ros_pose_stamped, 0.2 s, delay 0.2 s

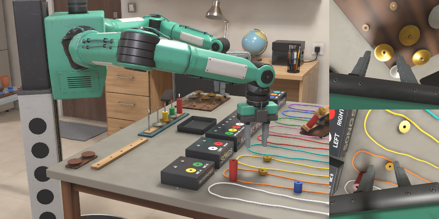R 571 -512 90, 0 0 -100, 100 1 0, 40. L 647 281 60, 0 0 -100, -19 98 0, 56. Base. Camera 156 -1776 569, 11 96 -27, 99 -12 -2
right_pose: {position: {x: 0.5706, y: -0.5122, z: 0.0898}, orientation: {x: -0.703, y: -0.712, z: 0.001, w: 0.002}}
right_gripper: {position: 0.0397}
left_pose: {position: {x: 0.6470, y: 0.2810, z: 0.0597}, orientation: {x: 0.093, y: -0.996, z: 0.000, w: 0.001}}
left_gripper: {position: 0.0558}
base: {forward: 0.0000, left: 0.0000, turn_left: 0.000}

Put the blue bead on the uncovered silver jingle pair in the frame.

right_pose: {position: {x: 0.6111, y: -0.6076, z: 0.0812}, orientation: {x: -0.703, y: -0.711, z: 0.002, w: -0.001}}
left_pose: {position: {x: 0.6469, y: 0.2808, z: 0.0595}, orientation: {x: 0.093, y: -0.996, z: 0.000, w: 0.001}}
base: {forward: 0.0001, left: -0.0001, turn_left: 0.000}
